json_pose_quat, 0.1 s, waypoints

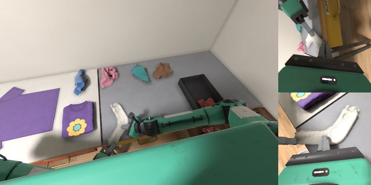R 389 22 818, 39 66 -64, 87 -50 1, 0. L 293 92 813, 71 -47 -52, -44 29 -85, 3. Base. Head -12 54. Camera 124 -15 1512, 57 -12 -81, -21 -98 0
{"right": {"position": [0.389, 0.022, 0.818], "rotation": [0.208, -0.783, -0.456, -0.367], "gripper": 0.000}, "left": {"position": [0.293, 0.092, 0.813], "rotation": [0.232, -0.414, 0.768, -0.430], "gripper": 0.003}, "base": [0.000, 0.000, 0.000], "head": [-0.211, 0.942]}

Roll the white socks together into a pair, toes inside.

{"right": {"position": [0.389, 0.021, 0.816], "rotation": [0.207, -0.785, -0.456, -0.365]}, "left": {"rotation": [0.234, -0.418, 0.766, -0.429], "gripper": 0.004}, "head": [-0.215, 0.941]}
